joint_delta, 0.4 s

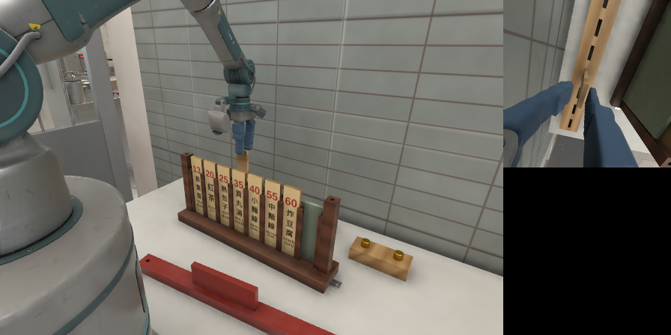R joints -29 58 75 0 47 -77, 612 327 197, -1 0 -100, -96 -29 1, 25. Torso joints 310. Base. Camera 102 -425 534, 54 74 -40, 80 -60 0

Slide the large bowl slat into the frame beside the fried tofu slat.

R500518485500498500475 B500500500
